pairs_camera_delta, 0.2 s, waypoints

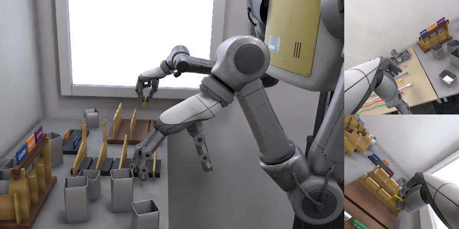R -113 -69 1496, -20 86 47, -98 -17 -11, 1, tips 17 41 135, 25 58 136, 7 58 135, -11 46 60. L 6 97 661, -3 95 31, 97 -4 23, 104, tips 9 10 133, 25 -112 135, 6 -113 135, -11 -113 131. Base. Camera 560, 4 -95 -31

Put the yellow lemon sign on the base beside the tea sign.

R: position x=+38 y=+15 z=+31 rotation rx=+4.5 ry=-1.5 rz=+3.6 grip=-1 thumb thumb_x=-1 thumb_y=+11 thumb_z=-4 index index_x=-2 index_y=-7 index_z=-3 middle middle_x=-1 middle_y=-4 middle_z=-2 ring ring_x=+0 ring_y=+0 ring_z=+0 | L: position x=+0 y=+0 z=+0 | base forward=+0 left=+0 turn_left=+0.0
